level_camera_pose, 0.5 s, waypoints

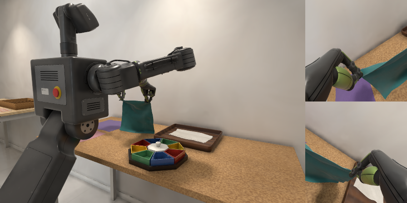R -35 161 1116, 4 98 17, 51 -17 85, 0, tips 13 58 120, 23 44 124, 6 65 123, -10 43 56, -22 42 51. L -208 164 1234, 15 98 10, -52 16 -84, 0, tips 13 -44 120, 22 -42 123, 7 -53 122, -10 -43 56, -22 -41 51. Base. Camera 386, 0 14 99, 100 -1 0
R491540529504598517551483585000t500500500i500500500m500500500r500500500l500500500 L448541558515598510448516416000t500500500i500500500m500500500r500500500l500500500 B500500500

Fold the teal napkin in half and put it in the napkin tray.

R493523532507597522550478584000t507521487i494485492m499490496 L450524562517597514448521417000t506481490i496510495m499510495
